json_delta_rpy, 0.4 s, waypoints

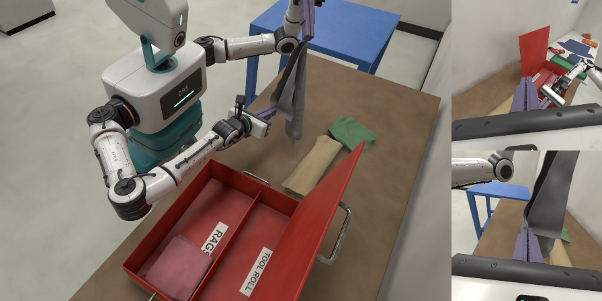R 406 145 202, 10 94 -33, 100 -9 3, 2. L 452 201 468, 50 -73 -47, -69 -66 29, 2. Base. Camera 715 -578 904, -37 53 -76, 82 57 1

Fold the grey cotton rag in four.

{"right": {"position": {"x": 1.9, "y": -34.7, "z": 19.5}, "rotation": {"roll": -6.4, "pitch": -1.7, "yaw": -1.4}, "grip": 0.04}, "left": {"position": {"x": -0.8, "y": 9.4, "z": -2.3}, "rotation": {"roll": -3.8, "pitch": 8.4, "yaw": 13.7}, "grip": 0.00}}
